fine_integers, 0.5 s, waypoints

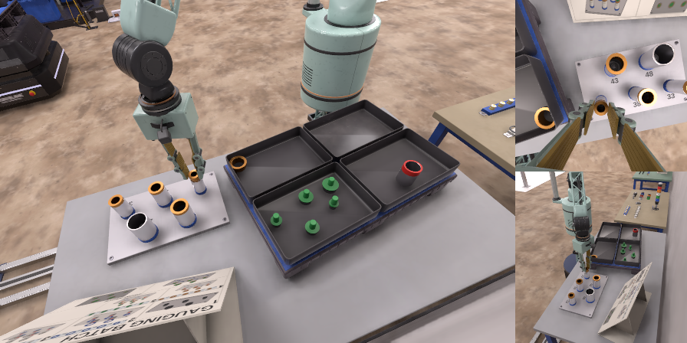R -720 -396 122, 0 0 -100, -94 34 0, 34. Base. Camera -647 -920 666, 16 62 -77, 94 -32 -7
-72012,-39647,12236,-18058,25681,-67,3444,0,0,0

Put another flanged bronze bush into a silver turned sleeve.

-72014,-39650,10830,-18066,25694,-71,27,-13,-1,0
